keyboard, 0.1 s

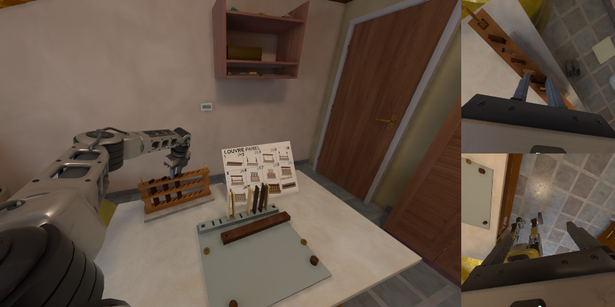R 347 172 -13, 0 100 0, 78 0 -63, 110. L -261 395 622, -30 94 16, 48 0 88, 32. Base. Head 39 25. Camera 584, 0 42 91, 100 0 0

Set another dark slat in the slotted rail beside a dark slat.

L> r7
